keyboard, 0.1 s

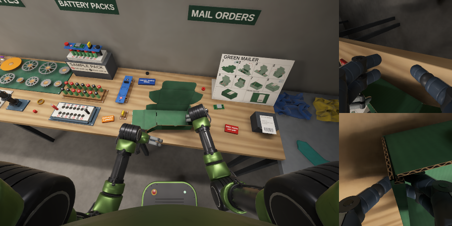R 132 843 431, -31 89 34, -95 -33 0, 6, tips 0 -11 147, 12 10 147, -12 14 144. L -72 807 274, 65 76 3, -72 60 34, 40, tips 0 29 146, 12 -27 147, -12 -27 147. Base. Head 0 60. Camera 878, 0 87 50, 100 0 0

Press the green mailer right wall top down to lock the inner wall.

R> z4 thumb 0 -1 0 index 0 2 0 middle 0 2 0 L> z43 thumb 0 5 0 index 0 -5 0 middle 0 -5 0
